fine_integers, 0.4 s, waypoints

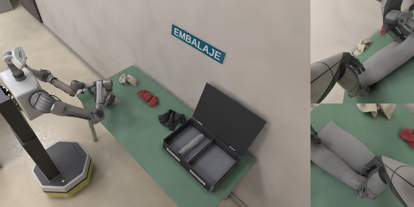R 580 -109 34, -61 4 -79, 79 -5 -61, 32, tips 14 22 135, 24 71 136, 6 71 135, -12 68 131. L 585 83 28, 28 -2 -96, -96 7 -28, 46, tips 14 -20 134, 25 -81 136, 7 -82 136, -12 -83 132. Base. Camera -89 -1423 1603, 47 47 -75, 73 -69 2
57995,-10875,3365,-18947,-17697,6065,3241,1387,2237,13477,2439,7067,13568,624,7129,13525,-1168,6763,13125,58490,8276,2848,-19981,21422,-3082,4551,1354,-1997,13416,2502,-8134,13573,661,-8203,13554,-1154,-8267,13160,0,0,0

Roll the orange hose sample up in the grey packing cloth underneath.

57997,-10885,3370,-18938,-17697,6064,1794,1681,4978,12740,2310,5719,13165,628,6376,13303,-1178,6466,13023,58488,8240,2793,-19325,20729,-4240,3464,1463,-2652,13420,2500,-7308,13571,660,-7455,13554,-1152,-7440,13160,5,-8,0
